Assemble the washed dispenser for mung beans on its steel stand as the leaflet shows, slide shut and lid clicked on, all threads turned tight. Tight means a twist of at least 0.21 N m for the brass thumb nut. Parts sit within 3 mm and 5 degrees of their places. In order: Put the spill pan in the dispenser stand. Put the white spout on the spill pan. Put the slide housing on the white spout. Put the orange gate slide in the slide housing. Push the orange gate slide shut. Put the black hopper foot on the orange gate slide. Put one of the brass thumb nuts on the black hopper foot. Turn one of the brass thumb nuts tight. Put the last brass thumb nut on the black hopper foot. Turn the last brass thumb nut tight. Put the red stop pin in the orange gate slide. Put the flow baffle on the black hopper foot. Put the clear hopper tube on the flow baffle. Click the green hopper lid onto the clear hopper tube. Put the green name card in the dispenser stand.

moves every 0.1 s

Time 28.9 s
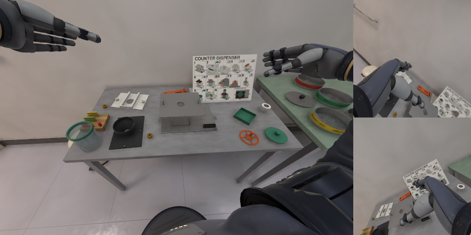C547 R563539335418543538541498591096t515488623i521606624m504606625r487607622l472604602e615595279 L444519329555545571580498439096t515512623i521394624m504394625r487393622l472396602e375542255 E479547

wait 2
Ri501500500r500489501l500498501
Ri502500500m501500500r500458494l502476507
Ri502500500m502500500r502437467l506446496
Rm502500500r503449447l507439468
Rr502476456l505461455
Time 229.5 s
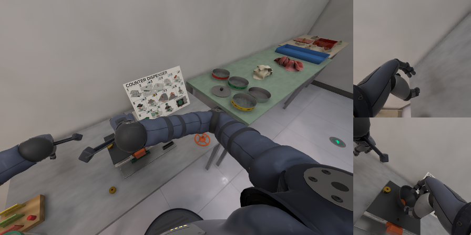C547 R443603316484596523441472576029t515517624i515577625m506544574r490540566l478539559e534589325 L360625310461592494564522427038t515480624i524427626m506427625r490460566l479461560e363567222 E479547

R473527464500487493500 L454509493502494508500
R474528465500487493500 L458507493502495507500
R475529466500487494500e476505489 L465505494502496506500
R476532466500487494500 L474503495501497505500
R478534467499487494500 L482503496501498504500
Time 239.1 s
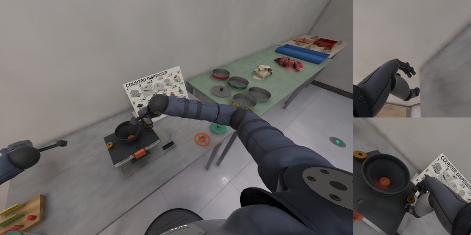C547 R461622347499600501428499570018t514523624i516567625m507545566r490541558l478541552e559587327 L338628306451587493567533433038t515480624i524427626m506427625r490460566l479461560e363567217 E479547

Rt485505500i514495500m500500502r500500502l501500502
Rt486508500i513492500
Rt494509500i506491500m500500502r500500501
Rt504512500i498489498r500500501l500500501
Rt511514499i492486496r500500501
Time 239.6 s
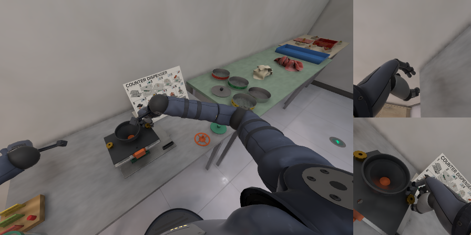C547 R461622347499600501428499570004t499532624i531558625m507545568r490541560l478541554e559587327 L338628306451587493567533433038t515480624i524427626m506427625r490460566l479461560e363567217 E479547

Rt514510499
Rt513509499i493489496r500500501
Rt513509498i493489495m500500501
Rt513510498i493489495l501500501
Rt514511497i493489495
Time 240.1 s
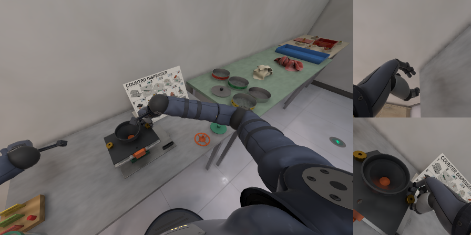C547 R461622347499600501428499570006t503530624i527559625m507545569r490541561l478541555e559587327 L338629306451587493567533433038t515480624i524427626m506427625r490460566l479461560e363567217 E479547

Rt514512496i493488495
Rt514514495i493487494
Rt513515495i494486494
Rt511516495i497485495
Rt504500500i497501500
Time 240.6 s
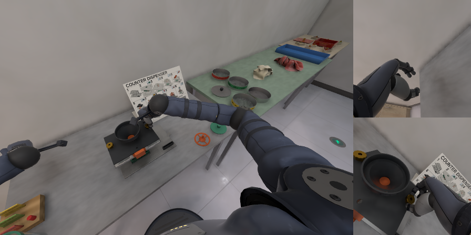C547 R461622347499600501428499570013t515527624i516563625m507545569r490541561l479541556e559587327 L338628306451587493567533433038t515480624i524427626m506427625r490460566l479461560e363567217 E479547

Rt502498500i499503500
Rt501496500i499505500
Rt499497499i501503499
R500500500t492499500i507501500
Rt485503500i513497500
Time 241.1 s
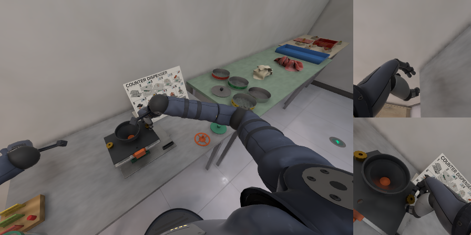C547 R461622347499600501428499570019t516523624i516568625m507545569r490541561l479541556e559587327 L338629306451587493567533433038t515480624i524427626m506427625r490460566l479461560e363567217 E479547

Rt483507500i515493500
Rt489509500i510492500
Rt499511500i501490499
Rt509514499i494487497
Rt512514498i492485495
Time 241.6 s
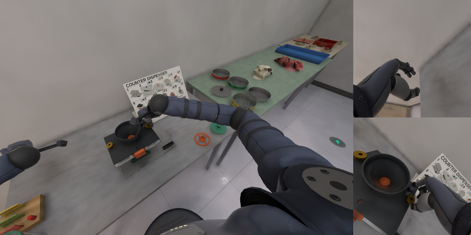C547 R461622347499600501428499570003t500533624i530557625m507545569r490541561l479541556e559587327 L338628306451587493567533433038t515480624i524427626m506427625r490460566l479461560e363567217 E479547

Rt514509499i494489496
Ri493489496
Rt514509498i493489495
Rt514511497i493489495
Rt514512496i493488494
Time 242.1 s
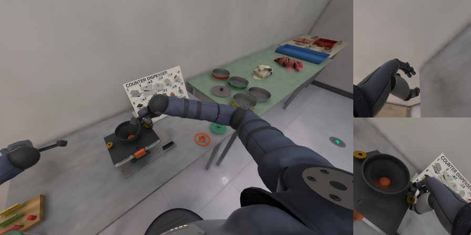C547 R461622347499600501428499570008t505529625i526559626m507545569r490541561l479541556e559587327 L338629306451587493567533433038t515480624i524427626m506427625r490460566l479461560e363567217 E479547

Rt514514495i493488494
Ri494487495
Rt511516495i496486495
hold
Rt503499499i498502500
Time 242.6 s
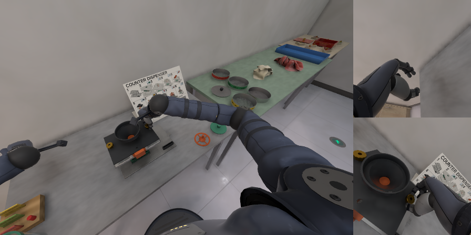C547 R461622347499600501428499570012t515527624i516563625m507545569r490541561l479541556e559587327 L338628306451587493567533433038t515480624i524427626m506427625r490460566l479461560e363567217 E479547

Rt501496499i499505500
Rt500496500
Rt495497500i504503500
Rt488501500i511499500
Rt483506500i515494500
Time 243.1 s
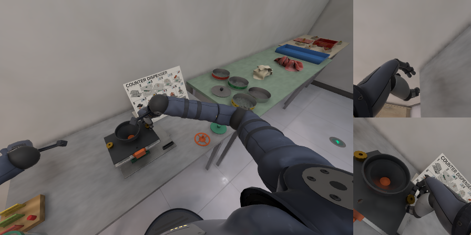C547 R461622347499600501428499570019t511522624i520568626m507545569r490541561l479541556e559587327 L338628306451587493567533433038t515480624i524427626m506427625r490460566l479461560e363567218 E479547

Rt485508500i513492500
Rt495510500i505491499
Rt505513499i496488497
Rt512515498i492485495
Rt514509499i493489496
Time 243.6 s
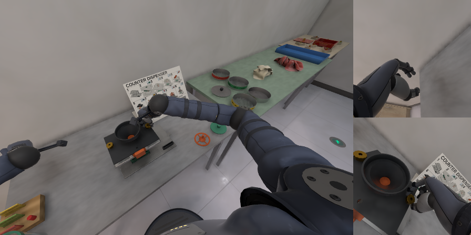C547 R461622347500600501428499570003t500533624i530557625m507545569r490541561l479541556e559587327 L338628306451587493567533433038t515480624i524427626m506427625r490460566l479461560e363567217 E479547

hold
Rt514509499i493490496
Rt513510497i493489495
Rt513512497i492489495
Rt514513496i493488495
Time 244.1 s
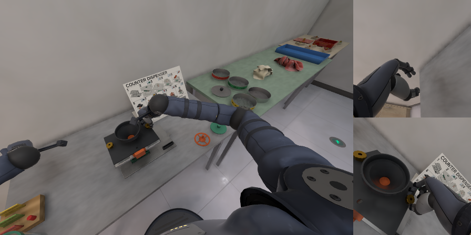C547 R461622347499600501428499570009t506529624i525560625m507545569r490541561l479541556e559587327 L338628306451587493567533433038t515480624i524427626m506427625r490460566l479461560e363567217 E479547

Ri494487495
Rt512516495i496486495
hold
Rt504500499i496501500
Rt503497499i498504500
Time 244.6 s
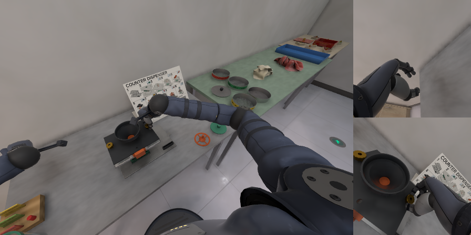C547 R461622347499600501428499570013t515526625i516563626m507545569r490541561l479541556e559587327 L338628306451587493567533433038t515480624i524427626m506427625r490460566l479461560e363567217 E479547

Rt502496499i499505499
Rt498497500i502504500
Rt490499500i508501500
Rt484504500i514496500
Rt484508500i515492500
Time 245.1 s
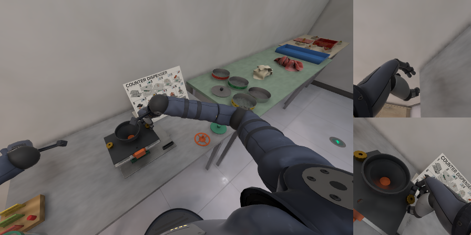C547 R461622347499600501428499570018t507523624i523567626m507545569r490541561l479541556e559587327 L338628306451587493567533433038t515480624i524427626m506427625r490460566l479461560e363567217 E479547

R500500500t491509500i508491499
Rt501511500i499489498
Rt510514499i493486496
Rt512514498i492486496
Rt513509499i493490497
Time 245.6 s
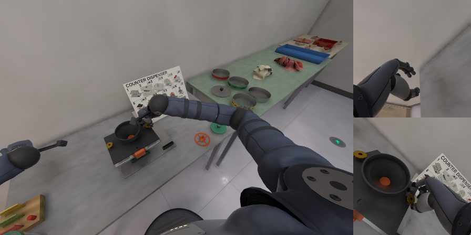C547 R461622347499600501428499570003t500533624i530556625m507545569r490541561l479541556e559587327 L338628306451587493567533433038t515480624i524427626m506427625r490460566l479461560e363567217 E479547

Rt514509499i493490496
Rt514509498i493490495
Rt514511497i493489495
Rt514513496i493489495
Rt513514495i493488494
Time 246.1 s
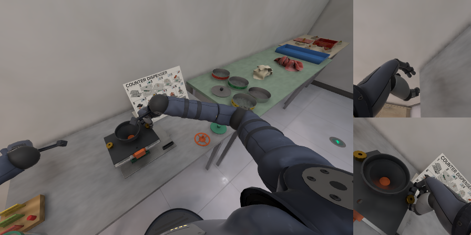C547 R461622347499600501428499570010t507528625i523561626m507545569r490541561l479541556e559587327 L338629306451587493567533433038t515480624i524427626m506427625r490460566l479461560e363567217 E479547

Rt512515495
Rt510516495i497485495
Rt508517495i500485496
Rt502498499i499502500
Rt501495500i500505500
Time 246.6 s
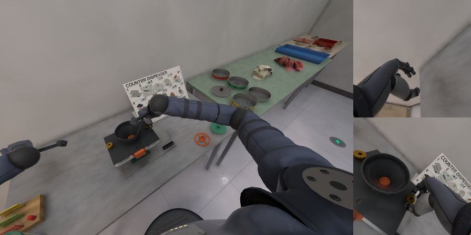C547 R461622347499600501428499570013t517526624i515564626m507545569r490541561l479541556e559587327 L338628306451587493567533433038t515480624i524427626m506427625r490460566l479461560e363567217 E479547

Rt499495500
Rt493498500i505502500
Rt486502500i512498500
Rt483507500i515494500
Rt488509500i512492500
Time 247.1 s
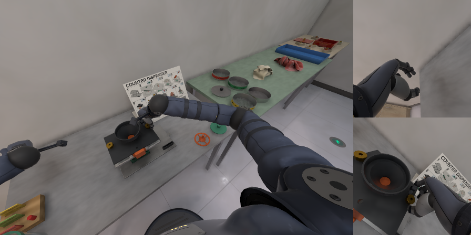C547 R461622347499600501428499570016t504524624i527565626m507545569r490541561l479541556e559587327 L338628306451587493567533433038t515480624i524427626m506427625r490460566l479461560e363567217 E479547

Rt497510500i503490499
Rt507513499i495487497
Rt512515498i492485495
Rt513509499i493490496
R500500500t513509499
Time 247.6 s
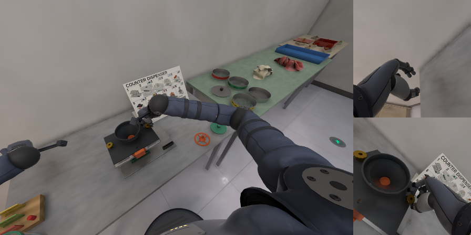C547 R461622347499600501428499570003t501533624i529556625m507545569r490541561l479541556e559587327 L338628306451587493567533433038t515480624i524427626m506427625r490460566l479461560e363567217 E479547

Rt514509498i493490495
Rt513511497i493489495
Rt514512496i493489495
Rt513513496i493488495
Rt512515495i494487495
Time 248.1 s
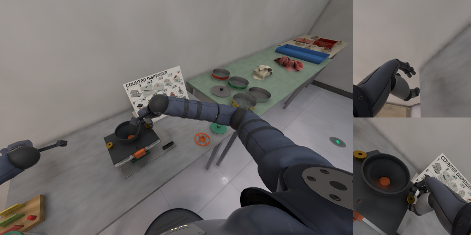C547 R461622347499600501428499570011t509528624i522562626m507545569r490541561l479541556e559587327 L338629306451587493567533433038t515480624i524427626m506427625r490460566l479461560e363567217 E479547

Rt511516495
Rt509517495
Rt504500500i498502500
Rt502496500i498505500
Ri498505500
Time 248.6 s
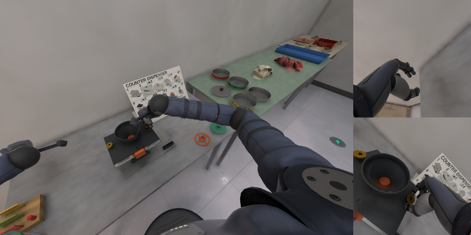C547 R461622347499600501428499570015t516525625i515565626m507545569r490541561l479541556e559587327 L338628306451587493567533433038t515480624i524427626m506427625r490460566l479461560e363567217 E479547

Rt497497499i503503499
Rt489500499i510500499
Rt484505500i515495500
Rt484508500i514492500
Rt493509500i507491500
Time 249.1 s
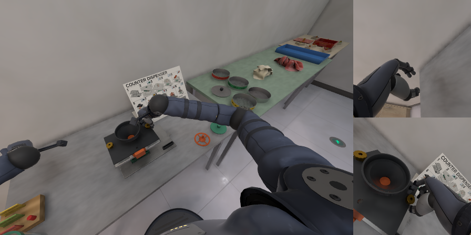C547 R461622347499600501428499570013t501526624i530564625m507545569r490541561l479541556e559587327 L338628306451587493567533433038t515480624i524427626m506427625r490460566l479461560e363567217 E479547

Rt503512499i497489498
Rt511514498i492486496
Rt514510499i493488496
Ri494490496
Rt513509499i493490496
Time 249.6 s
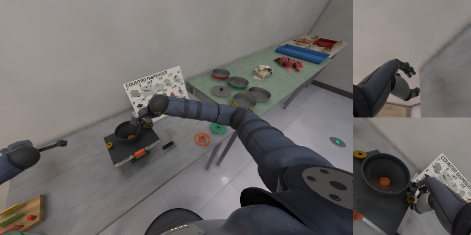C547 R461622347499600501428499570004t502532624i529557625m507545569r490541561l479541556e559587327 L338628306451587493567533433038t515480624i524427626m506427625r490460566l479461560e363567217 E479547

Rt513510497
Rt513511497i493489495
Rt513513496i493488495
Rt513514496i493488495
Rt512515495i494487495
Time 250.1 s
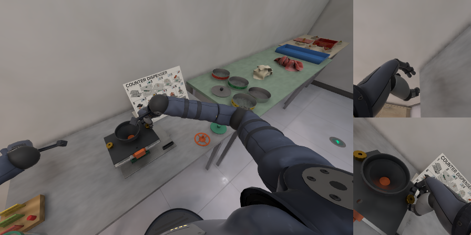C547 R461622347499600501428499570011t510527625i521562626m507545569r490541561l479541556e559587327 L338628306451587493567533433038t515480624i524427626m506427625r490460566l479461560e363567217 E479547

Rt511516495
Rt504500499i497501500
Rt502498500i499503500
Rt501496500i499505500
Rt499497500i501504500
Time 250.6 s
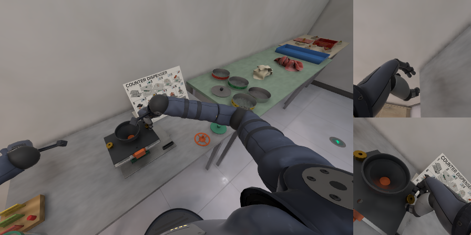C547 R461622347499600501428499570015t516525624i515566626m507545569r490541561l479541556e559587327 L338628306451587493567533433038t515480624i524427626m506427625r490460566l479461560e363567217 E479547

Rt492498500i507501500
Rt485503500i513497500
Rt483507500i515493500
R500500500t489509499i510492499
Rt500511499i502490498
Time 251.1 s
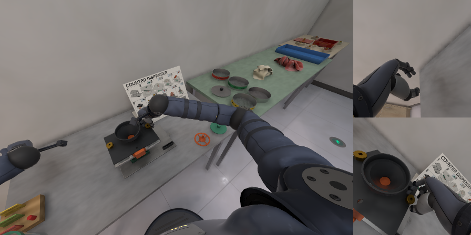C547 R461622347499600501428499570013t500527625i530564626m507545569r490541561l479541556e559587327 L338628306451587493567533433038t515480624i524427626m506427625r490460566l479461560e363567217 E479547

Rt509514499i494486497
Rt512514498i492485495
Rt513509499i493490496
Rt513509499
Rt514509498i493490495
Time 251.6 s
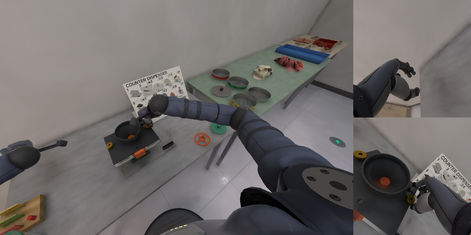C547 R461622347499600501428499570005t502532624i528558625m507545569r490541561l479541556e559587327 L338628306451587493567533433038t515480624i524427626m506427625r490460566l479461560e363567217 E479547

Rt514511497i493490495
Rt514512496i493489495
Rt513513496i493488495
Rt513515495i495487495
Ri496486495
